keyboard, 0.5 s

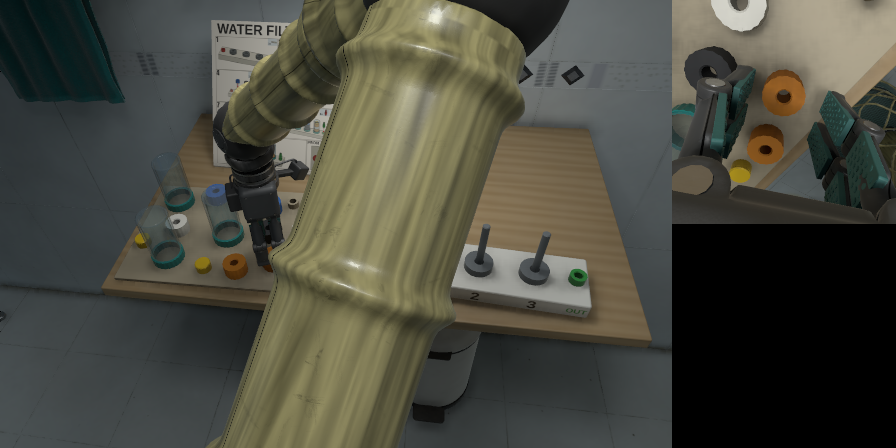R -153 652 602, 0 100 -1, 21 -1 -98, 58. Base. Camera 722, -4 72 70, 100 6 0

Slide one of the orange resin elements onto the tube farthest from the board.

> f20 e1
